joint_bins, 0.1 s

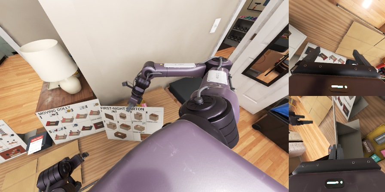R joints 50 80 -61 119 -59 12 -84, 406 -222 335, 10 54 -83, 53 -74 -42, 3. L joints -17 13 -18 122 11 -82 11, 410 162 219, 34 0 -94, 0 100 0, 110. Torso joints 901. Base. Head -46 50. Camera 108 -58 857, 45 -46 -77, -72 -70 0

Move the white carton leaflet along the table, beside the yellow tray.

125 139 127 130 135 131 130 0 128 128 128 128 128 128 128 255 128 128 128 128 128 128
